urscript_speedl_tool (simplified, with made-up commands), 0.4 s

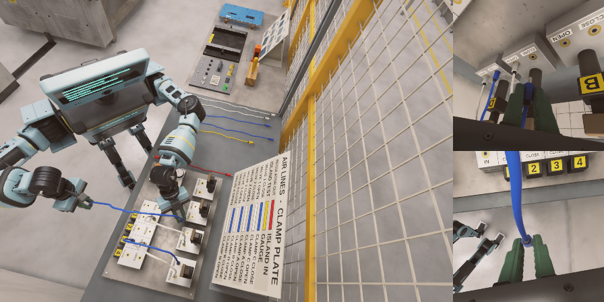R -438 881 259, 21 98 -4, -11 -1 -99, 15. L -82 896 219, 29 82 -49, 86 0 51, 15. Base. Camera 1062, 10 85 52, 99 -11 0

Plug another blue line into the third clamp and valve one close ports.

right: speedl(in_tool([-0.009, 0.031, 0.040, 0.00, 0.14, 0.05]), a=5)
right: rq_move(255)
left: speedl(in_tool([0.019, -0.003, 0.148, -0.24, -0.01, -0.33]), a=5)
left: rq_move(255)
set_base([0.000, 0.000, 0.000])
